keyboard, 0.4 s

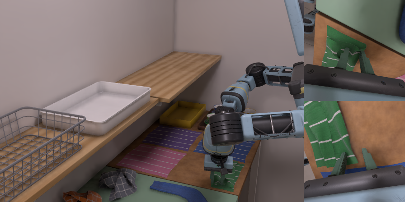R 313 826 1575, -10 96 -25, -92 1 40, 40. L 271 826 1377, 4 97 25, -99 0 16, 28. Base. Camera 842, 0 33 94, 100 0 0

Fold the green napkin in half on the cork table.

R> d2 s1 x12 L> a3 w1 x7
